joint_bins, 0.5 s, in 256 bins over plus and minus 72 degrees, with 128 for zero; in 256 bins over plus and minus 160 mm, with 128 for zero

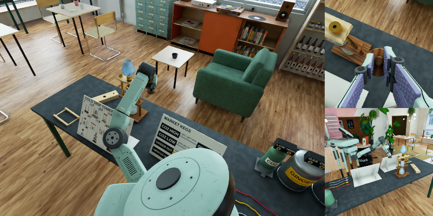R joints -46 108 63 70 93 90 -21, 896 76 384, 54 -6 -84, -11 -99 0, 16. Torso joints 610. Base. Camera -6 41 1073, 72 -4 -69, 0 -100 5

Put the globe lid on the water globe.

120 146 123 118 124 143 117 0 128 128 128 128
